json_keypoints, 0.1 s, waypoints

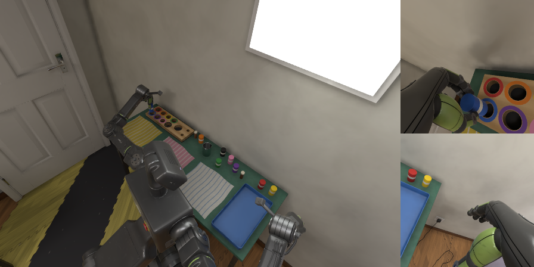R 337 -370 255, 0 0 -100, 100 0 0, 96, tips 15 -12 123, 21 106 124, 4 106 125, -13 107 122, -28 104 102. L 302 727 98, 0 0 -100, -50 -86 0, 26, tips 15 -25 124, 24 -67 125, 6 -65 125, -10 -43 56, -22 -42 51. Base. Camera -120 -431 1076, 42 55 -72, 83 -56 5
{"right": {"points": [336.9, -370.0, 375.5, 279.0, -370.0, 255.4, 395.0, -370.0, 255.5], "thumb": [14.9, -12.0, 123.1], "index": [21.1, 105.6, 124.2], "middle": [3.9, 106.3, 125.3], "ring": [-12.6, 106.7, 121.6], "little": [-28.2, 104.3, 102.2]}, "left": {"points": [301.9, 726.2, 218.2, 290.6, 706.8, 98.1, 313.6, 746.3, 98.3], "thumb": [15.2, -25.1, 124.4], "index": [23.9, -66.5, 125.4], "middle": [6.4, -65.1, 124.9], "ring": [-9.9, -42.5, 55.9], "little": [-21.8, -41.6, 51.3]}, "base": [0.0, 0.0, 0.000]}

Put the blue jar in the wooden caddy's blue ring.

{"right": {"points": [337.2, -370.3, 375.3, 279.1, -370.2, 255.3, 395.1, -370.2, 255.3]}, "left": {"points": [302.0, 726.0, 215.3, 294.8, 712.3, 95.2, 311.2, 739.5, 95.3], "thumb": [16.8, -39.1, 121.2], "index": [22.7, -58.1, 123.3], "middle": [6.0, -60.3, 123.2], "ring": [-10.0, -42.6, 55.6], "little": [-21.1, -40.7, 52.3]}, "base": [0.0, -0.3, 0.000]}
